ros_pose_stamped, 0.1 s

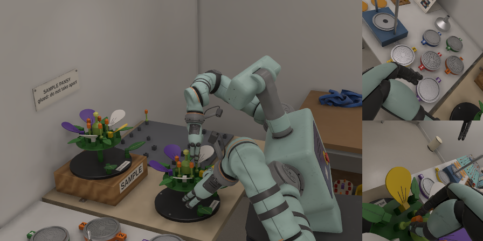R 403 19 929, 1 -4 -100, -6 100 -4, 3, tips 13 27 104, 14 49 106, 6 36 57. L 329 353 1038, 36 -80 -48, -52 -60 62, 81, tips 13 10 103, 18 -89 104, 3 -89 105. Base. Camera 119 1372 1680, 22 -89 -41, -97 -23 -3
right_pose: {position: {x: 0.4030, y: 0.0193, z: 0.9290}, orientation: {x: -0.028, y: 0.999, z: -0.018, w: 0.005}}
right_gripper: {position: 0.0032}
right_thumb: {thumb_x: 0.0129, thumb_y: 0.0272, thumb_z: 0.1044}
right_index: {index_x: 0.0136, index_y: 0.0494, index_z: 0.1056}
right_middle: {middle_x: 0.0056, middle_y: 0.0365, middle_z: 0.0574}
left_pose: {position: {x: 0.3294, y: 0.3529, z: 1.0378}, orientation: {x: 0.844, y: -0.160, z: 0.292, w: 0.420}}
left_gripper: {position: 0.0806}
left_thumb: {thumb_x: 0.0127, thumb_y: 0.0103, thumb_z: 0.1033}
left_index: {index_x: 0.0178, index_y: -0.0890, index_z: 0.1043}
left_middle: {middle_x: 0.0034, middle_y: -0.0895, middle_z: 0.1053}
base: {forward: 0.0000, left: 0.0000, turn_left: 0.000}

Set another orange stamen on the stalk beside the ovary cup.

right_pose: {position: {x: 0.4031, y: 0.0194, z: 0.9291}, orientation: {x: -0.028, y: 0.999, z: -0.018, w: 0.006}}
right_gripper: {position: 0.0023}
right_thumb: {thumb_x: 0.0130, thumb_y: 0.0271, thumb_z: 0.1044}
right_middle: {middle_x: 0.0056, middle_y: 0.0364, middle_z: 0.0572}
left_pose: {position: {x: 0.3294, y: 0.3531, z: 1.0378}, orientation: {x: 0.844, y: -0.160, z: 0.292, w: 0.420}}
